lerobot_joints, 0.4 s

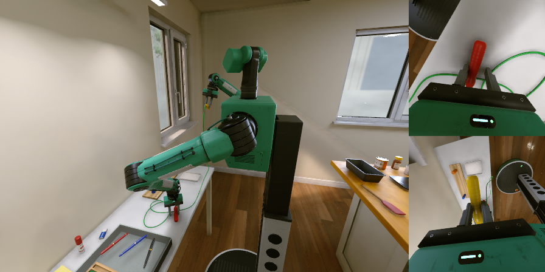R joints 139 95 -101 124 -67 107 126, 372 -449 1415, 20 20 -96, -98 1 -20, 21. L joints 67 14 -123 86 -116 52 -150, 457 36 817, 0 -1 -100, 85 53 0, 40. Torso joints 863. Base. Camera 20 804 1606, 28 -91 -31, -96 -29 -1
{"right_j1.pos": 139.1, "right_j2.pos": 94.6, "right_j3.pos": -101.3, "right_j4.pos": 123.7, "right_j5.pos": -67.5, "right_j6.pos": 106.5, "right_j7.pos": 126.0, "right_grip.pos": 19, "left_j1.pos": 66.6, "left_j2.pos": 13.6, "left_j3.pos": -123.1, "left_j4.pos": 86.2, "left_j5.pos": -116.3, "left_j6.pos": 52.4, "left_j7.pos": -149.5, "left_grip.pos": 36, "t1.pos": 863.0, "forward.pos": 0.0, "left.pos": 0.0, "turn_left.pos": 0.0}

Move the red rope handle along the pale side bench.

{"right_j1.pos": 139.2, "right_j2.pos": 94.7, "right_j3.pos": -101.3, "right_j4.pos": 123.8, "right_j5.pos": -67.5, "right_j6.pos": 106.5, "right_j7.pos": 126.0, "right_grip.pos": 0, "left_j1.pos": 70.9, "left_j2.pos": 16.3, "left_j3.pos": -121.9, "left_j4.pos": 93.3, "left_j5.pos": -115.7, "left_j6.pos": 55.6, "left_j7.pos": -145.9, "left_grip.pos": 36, "t1.pos": 863.1, "forward.pos": -0.1, "left.pos": -0.1, "turn_left.pos": 0.0}
